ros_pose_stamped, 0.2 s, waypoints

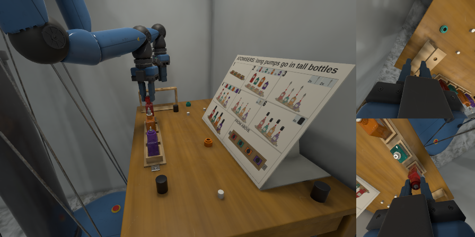R 331 116 123, 0 0 -100, -90 43 0, 26. L 416 357 152, 0 0 -100, 39 -92 0, 26. Base. Camera 342 -562 315, 14 91 -40, 98 -18 -5
right_pose: {position: {x: 0.3314, y: 0.1162, z: 0.1229}, orientation: {x: 0.532, y: -0.847, z: 0.000, w: 0.000}}
right_gripper: {position: 0.0257}
left_pose: {position: {x: 0.4156, y: 0.3565, z: 0.1516}, orientation: {x: 0.980, y: 0.199, z: 0.001, w: 0.001}}
left_gripper: {position: 0.0257}
base: {forward: 0.0000, left: 0.0000, turn_left: 0.000}

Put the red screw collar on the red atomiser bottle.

right_pose: {position: {x: 0.3311, y: 0.1167, z: 0.1227}, orientation: {x: 0.530, y: -0.848, z: -0.001, w: 0.001}}
right_gripper: {position: 0.0015}
base: {forward: 0.0001, left: 0.0001, turn_left: 0.000}
